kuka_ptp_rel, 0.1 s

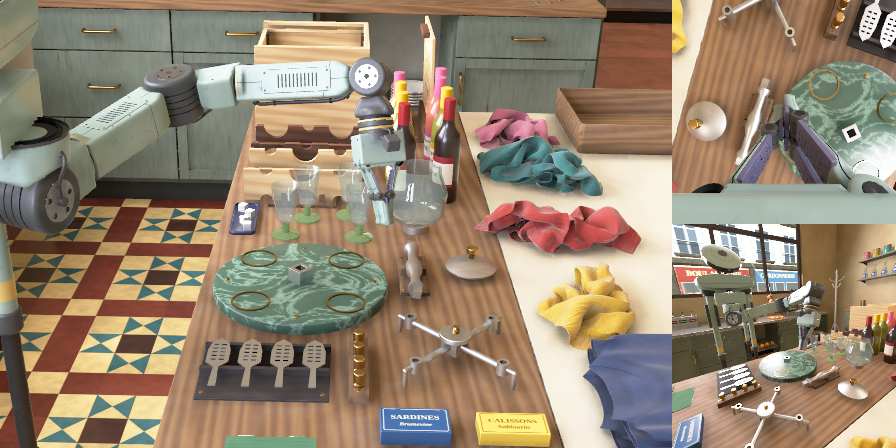R joints -66 101 85 77 61 85 60, 790 178 152, 13 -37 -92, -95 -31 -1, 0. Torso joints 618. Base. Camera 708 -1403 858, 0 91 -42, 100 1 2

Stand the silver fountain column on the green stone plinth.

PTP_REL {A1 1.01, A2 0.10, A3 0.52, A4 -0.83, A5 0.62, A6 0.35, A7 0.93}
GRIP(38.0)
